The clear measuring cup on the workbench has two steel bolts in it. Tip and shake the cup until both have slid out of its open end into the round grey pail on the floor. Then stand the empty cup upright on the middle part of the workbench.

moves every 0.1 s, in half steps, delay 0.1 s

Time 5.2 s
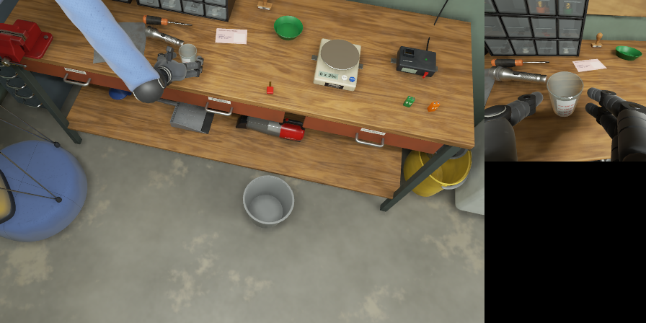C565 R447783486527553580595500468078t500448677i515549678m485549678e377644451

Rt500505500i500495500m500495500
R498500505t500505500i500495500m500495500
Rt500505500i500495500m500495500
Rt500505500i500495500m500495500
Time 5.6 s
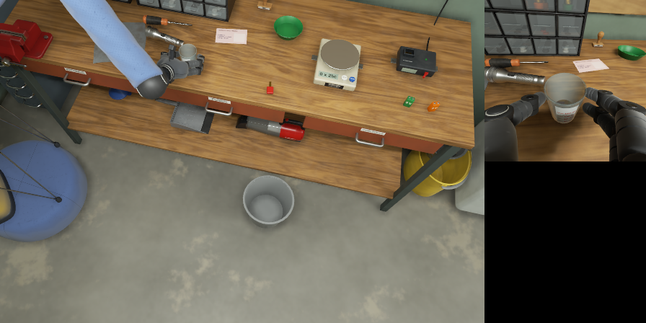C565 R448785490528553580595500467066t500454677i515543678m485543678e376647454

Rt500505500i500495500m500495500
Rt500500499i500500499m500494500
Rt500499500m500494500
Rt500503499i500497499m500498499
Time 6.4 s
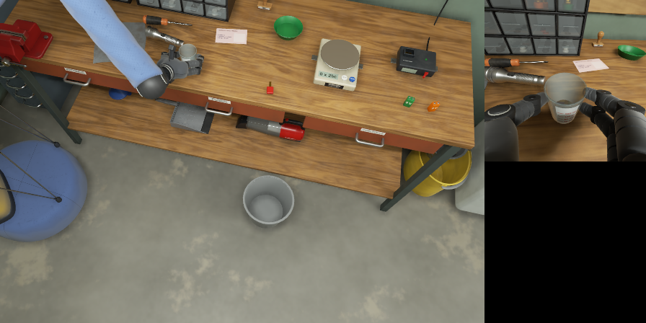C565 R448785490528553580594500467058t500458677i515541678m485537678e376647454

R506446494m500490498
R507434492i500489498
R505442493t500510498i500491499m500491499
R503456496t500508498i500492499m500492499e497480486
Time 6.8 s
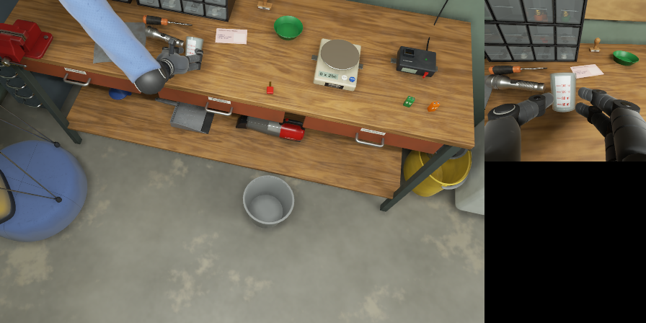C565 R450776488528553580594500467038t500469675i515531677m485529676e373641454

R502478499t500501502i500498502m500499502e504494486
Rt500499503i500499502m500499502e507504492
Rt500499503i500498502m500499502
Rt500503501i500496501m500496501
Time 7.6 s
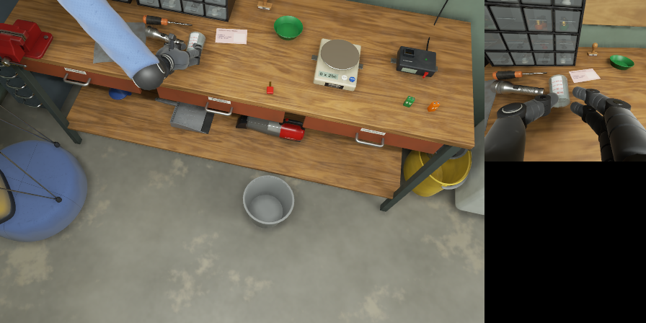C565 R451771488528553580594500467022t500477677i515522679m485521678e372637453

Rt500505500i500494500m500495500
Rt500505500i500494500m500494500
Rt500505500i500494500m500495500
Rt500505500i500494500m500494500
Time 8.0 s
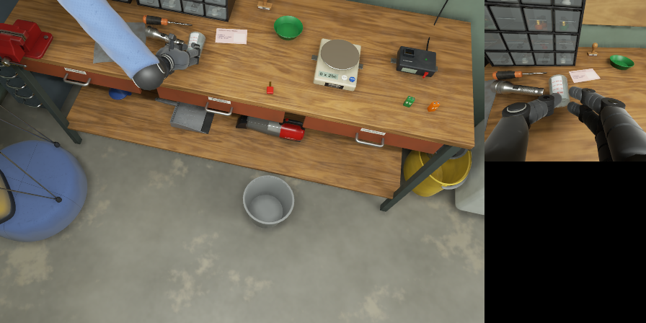C565 R451771488528553580594500467010t500483677i515515679m485515678e372637453

Rt500505500i500494500m500494500
R496496502498500501500t500492500i500509500m500509500
R497494504494500501500t500483500i500519500m500519500
R499490507488498504500t500475500i500527500m500524500
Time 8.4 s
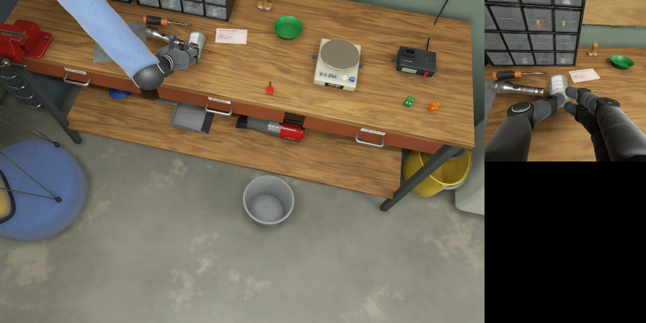C565 R451771488528553580594500467000t500487677i515510679m485509678e371637453

R498488510480496506500t500473500i500527500m500527500e469498548
R499488514474496507500t500472500i500528500m500529500e454510576
R499488519469496510500t500472499i500528499m500531499e448518589
R500486521467496511500t500479499i500522499m500523499
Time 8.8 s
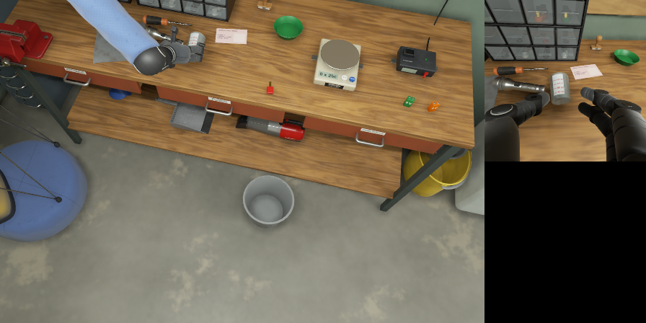C565 R451769489524564573595500469062t500456677i515541679m485540679e364635463

R500486518466496509500
R500488518466496509500t500495500m500506500
R500488518466496509500
R501488520466496509500
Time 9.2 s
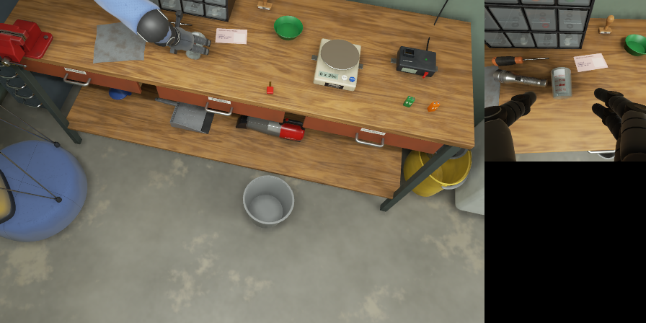C565 R451768493516581557596500472104t500436676i515562678m485562678e353636477

R500490521465496507500i500501500
R500490521465496507500
R499492519465496507500
R500494518465496507500
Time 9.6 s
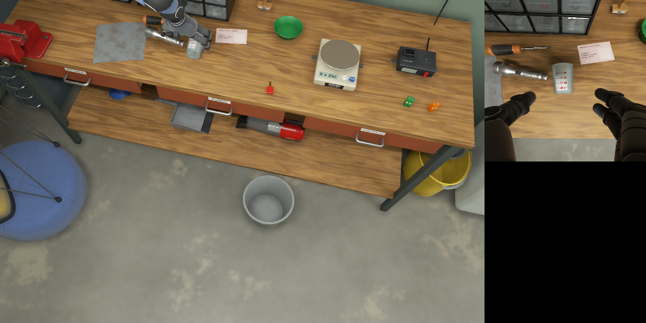C565 R452767496510592538597500475106t500435676i515563678m485564678e346640486

R501496520465494507500e502532517
R500496521465494507500
R500496521465496507500
R500498521467496506500
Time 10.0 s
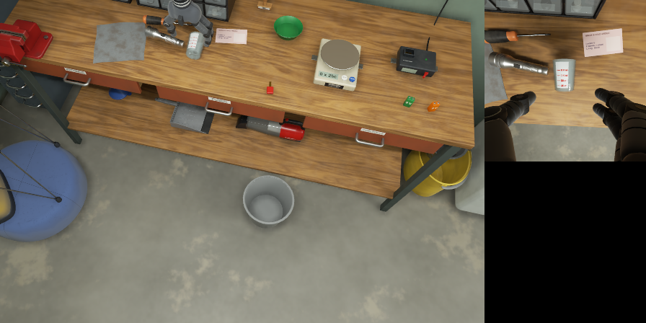C565 R452767500502599511598500479106t500435677i515563678m485564678e344645491

R500500521467496506500
R499502519469496505500
R499500516472496503500
R498500513477496503500
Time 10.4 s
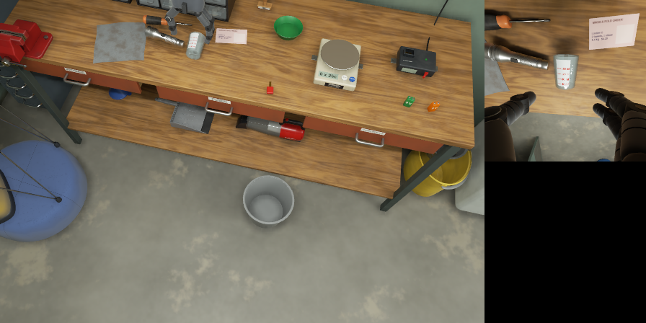C565 R453767504498599487598500482106t500435677i515563678m485564678e347653493

R498498510484496504500
R498498505490498503500
R498498501496500500500
hold
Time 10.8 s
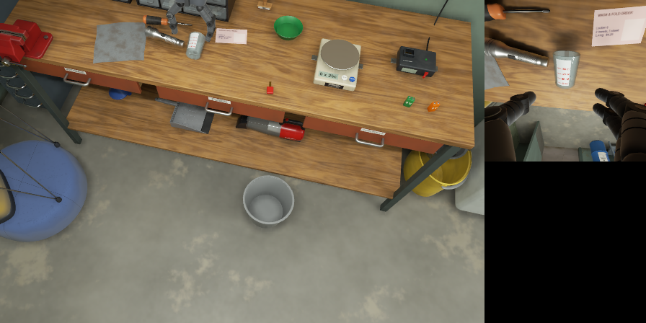C565 R453768505496597475599500484106t500435677i515563678m485564678e350657492

hold
hold
R496508502t500504500i500497500m500497500
R497522506t500505500i500495500m500495500
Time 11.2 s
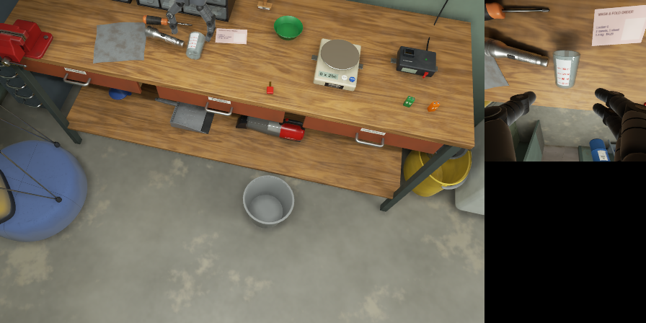C565 R453768505496597474599500484106t500435677i515563678m485564678e350658492

R498538513500498500500t500505500i500495500
R499550516i500495500m500495500
R499560514i500495500m500495500
R498560510t500501500i500495500m500495500
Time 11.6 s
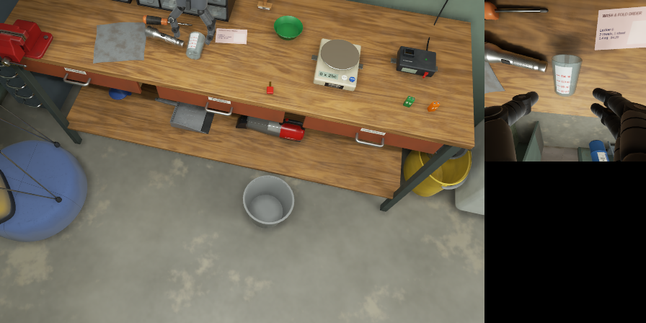C565 R453774507496597474599500485097t500440677i515559678m485560678e352663493

R496552505t500502500i500495500m500495500e517540498
R495540503t500503500i500495500m500495500e516532496
R496530500t500504500i500495500m500495500e513526495
R496522500t500504500i500495500m500495500
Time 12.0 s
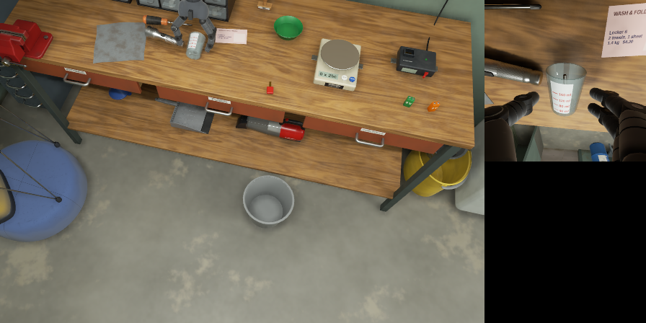C565 R453786509496597474599500485090t500441676i515553678m485554678e353670494

R496512500t500505500i500495500m500495500
Rt500505500i500495500m500495500
Rt500505500i500495500m500495500
R497496499t500505500i500495500m500495500
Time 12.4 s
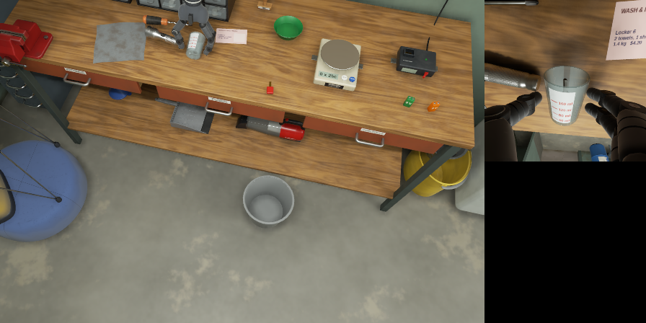C565 R453791509496597474599500485078t500447676i515547678m485548678e353672495

Rt500505500i500495500m500495500
Rt500505500i500495500m500495500
Rt500505500i500495500m500495500
Rt500505500i500495500m500495500
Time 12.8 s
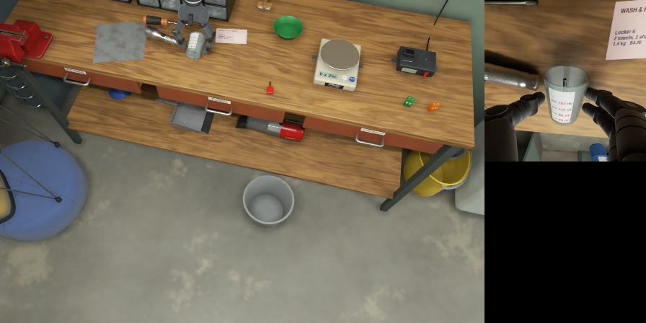C565 R453791509496597475599500485066t500453676i515542678m485542678e353672495

Rt500505500i500495500m500495500
Rt500505500i500495500m500495500
R497484499t500499500i500499500m500495500
R497472499502500499500t500501500m500499500
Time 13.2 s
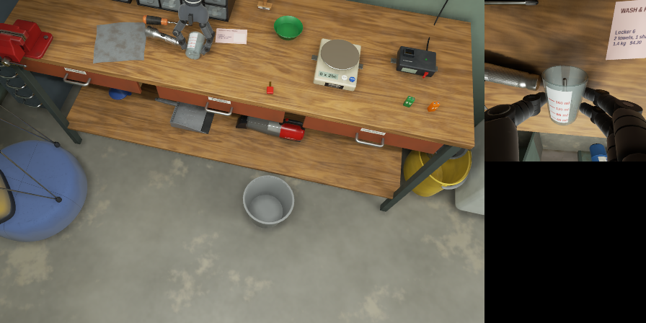C565 R453791509496597475599500485057t500457677i515537678m485537678e353672495

R496460497509500500500t500506499i500496499m500497499
R495458496517500498500t500512498i500492498m500494498
R495462491525502496500t500515497i500489498m500491498
R493470490531502495500m500490498
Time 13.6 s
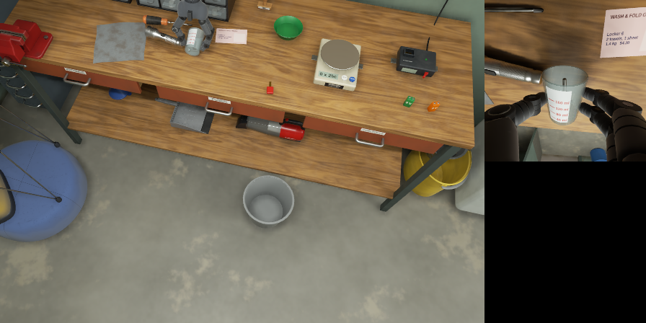C565 R453785509497598481599500485055t500458677i515537678m485536678e351666495

R494476489534502496500i500489498
R497476490536504495500
R497476490536504495500e506458477
R495474491535502493500e507460476
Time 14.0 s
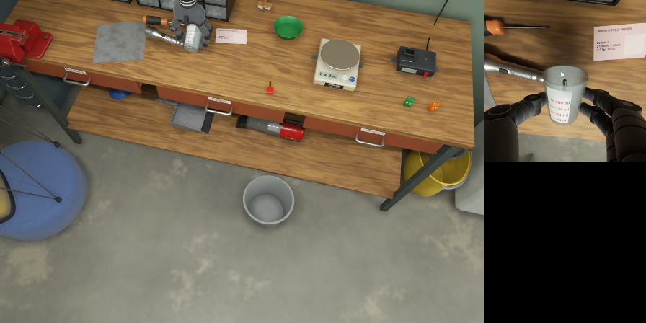C565 R453780507500600505599500483054t500459676i515536678m485535678e347657495

R493474490533502494500e511466474
R494476489531502495500e516472471
R495480491527502495500
R496486493523502497500
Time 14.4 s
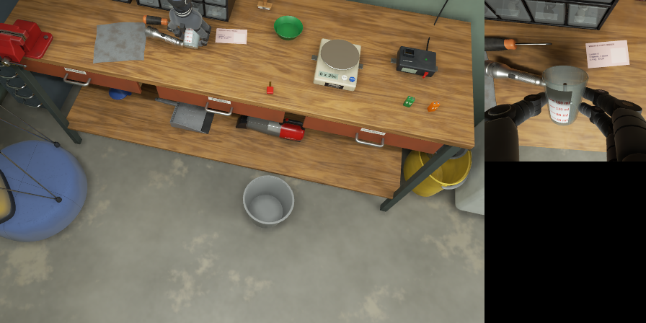C565 R452775506505596528598500481054t500459676i515536678m485535678e347648490

R496488497519502497500
R496490497512502498500
hold
hold
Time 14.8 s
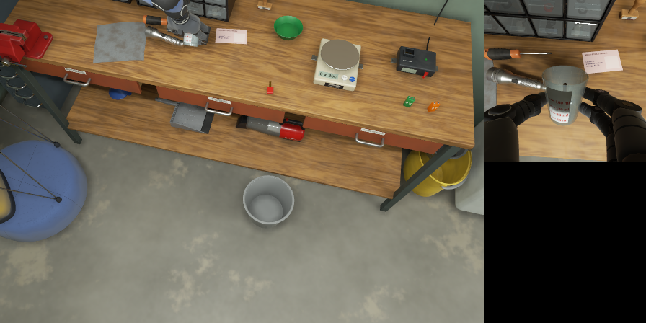C565 R452773505508591541598500480054t500459676i515536678m485535678e349644487

R498496501
hold
R499496498
R506496490502502499500
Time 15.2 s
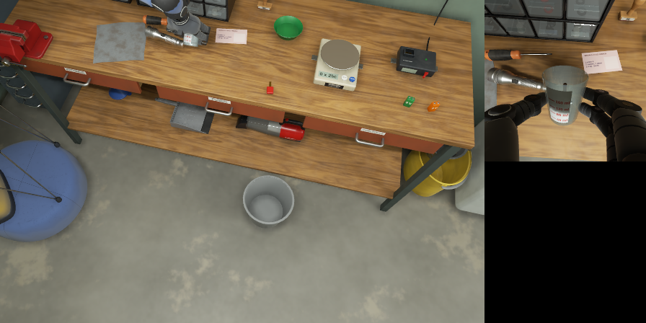C565 R452772505508591541598500480054t500459676i515536678m485535678e349644486

R517496477504504498500
R534496462506508499500
R547498448508512498500e553506451
R560498434512514496500e562506438
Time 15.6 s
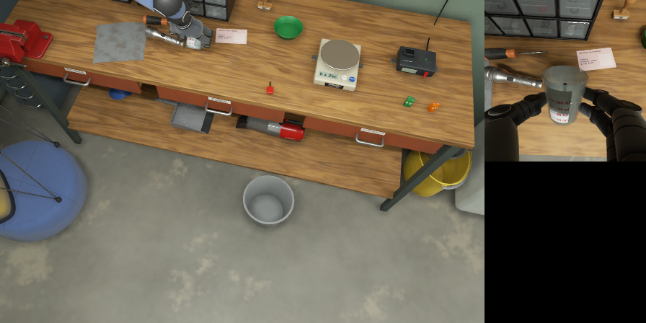C565 R457772500510590543597500477054t500459676i515536678m485535678e353645483

R569496425512516496500e565510431
R571496420512518496500e565518434
R571494421512518493500e560538450
R570496422512516493500e556544452
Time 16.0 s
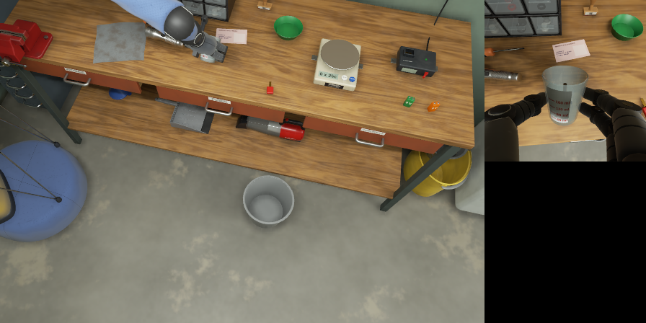C565 R470772487516586548595501467054t500459676i515536678m485535678e365645470

R571498424511516494500e558534438
R574494422511518492500e554534440
R571496421511518492500e552548448
R569498425511518492500
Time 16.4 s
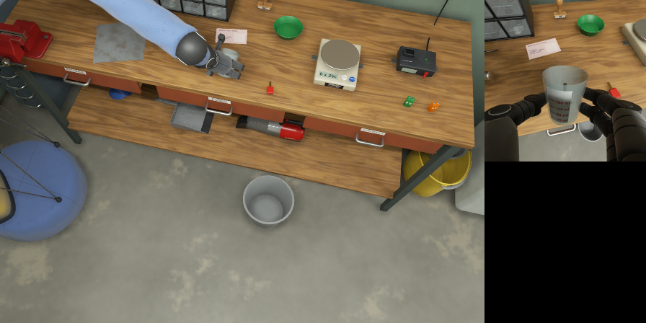C565 R488772468527581553589501455054t500459676i515536678m485535678e375651459

R571496424511518492500
R571494424511518492500
R571496421511518492500e545528419
R572496423510518490500e544530420
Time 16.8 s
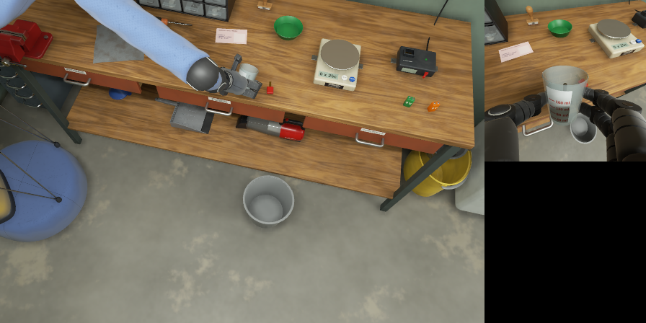C565 R504772452537575555583501444054t500459676i515536678m485535678e384657446

R571496421509518491500e540544434
R571500424508518489500e536560449
R570506427510518488500e534560444
R568516428509518486500e532554436
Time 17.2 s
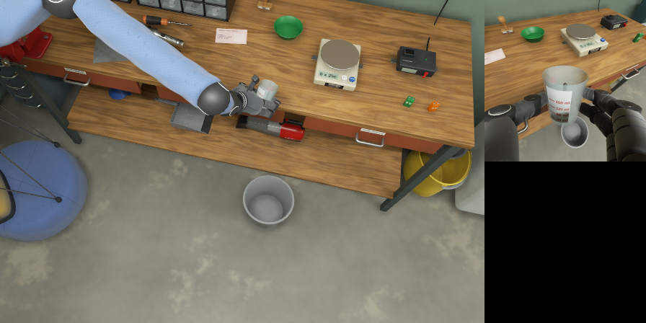C565 R521772435548569555575501434054t500459676i515536678m485535678e392664433

R567526426506520486500e530558441
R560544434503518485500e524584469
R554562444501518481500
R543582457497516481500
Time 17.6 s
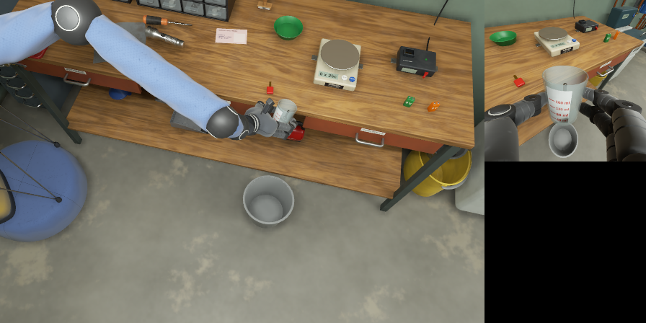C565 R536778419560562551566498425054t500459676i515536678m485535678e397675423

R532590467495516482500e510604510
R517598480493514483500e502606526
R507604492489512483500e495602534
R500606500487510484500e491602534
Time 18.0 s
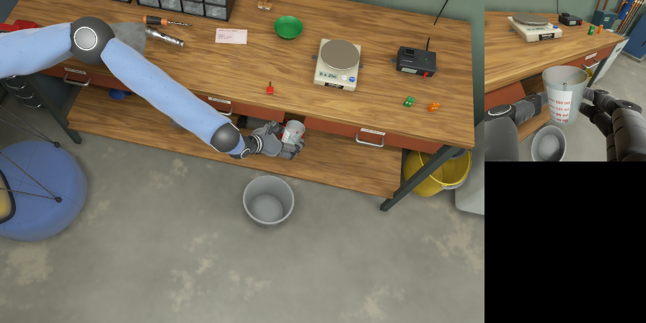C565 R544797411571556543558489419054t500459676i515536678m485535678e399694425

R496606505488508486500e489600531
R493610504487510489500e483612532
R495606503487510489500e481610524
R495608507484508488500e477616517
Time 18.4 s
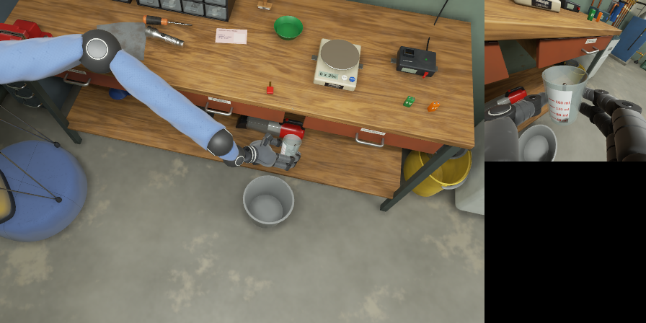C565 R545821410578552534552477418054t500459676i515536678m485535678e396713432

R496608505484510488500e475616509
R494608506485510490500e471622502
R494602506487508489500e472616485
R494590506488508490500e471612479
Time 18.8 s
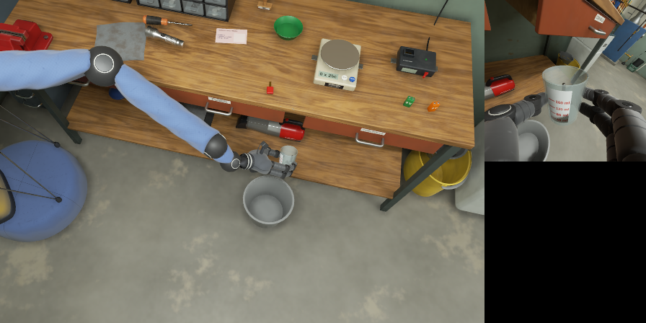C565 R545844410583550525546466418054t500459676i515536678m485535678e391735436

R495576503489508492500e473598474
R494554506492506493500e481574472
R495536503494504494500e488552468
R495516503
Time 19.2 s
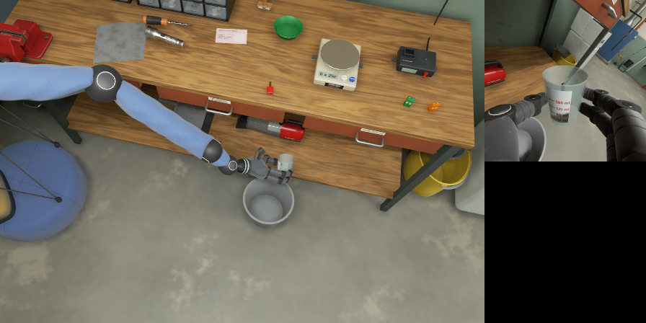C565 R545861411586548518540458419054t500459676i515536678m485535678e386752433

hold
hold
hold
hold
